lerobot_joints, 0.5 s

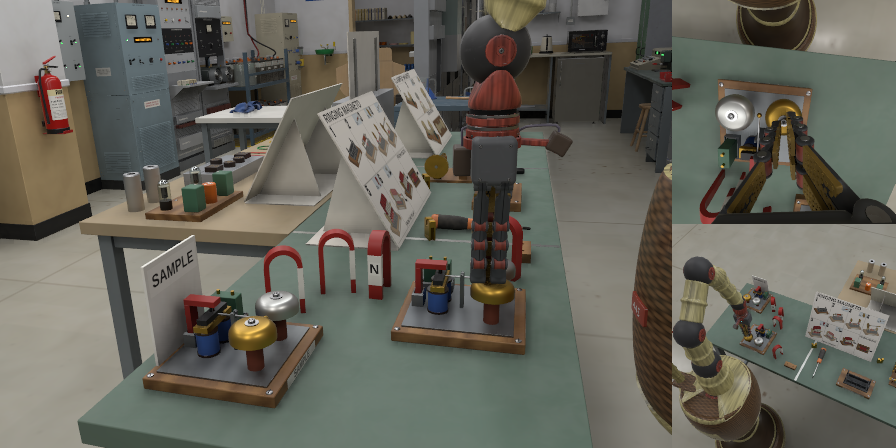R joints -8 2 43 115 0 20 4, 408 51 99, 0 0 -100, -5 100 0, 7. Torso joints 319. Base. Camera 444 798 400, 21 -93 -31, -98 -20 -5
{"j1.pos": -7.6, "j2.pos": 2.3, "j3.pos": 42.7, "j4.pos": 115.0, "j5.pos": 0.5, "j6.pos": 19.7, "j7.pos": 4.2, "grip.pos": 6, "t1.pos": 318.9, "forward.pos": 0.0, "left.pos": 0.0, "turn_left.pos": 0.0}

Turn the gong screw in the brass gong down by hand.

{"j1.pos": -6.8, "j2.pos": 1.8, "j3.pos": 42.8, "j4.pos": 115.8, "j5.pos": 0.0, "j6.pos": 19.4, "j7.pos": 69.3, "grip.pos": 0, "t1.pos": 318.9, "forward.pos": 0.1, "left.pos": 0.2, "turn_left.pos": 0.0}
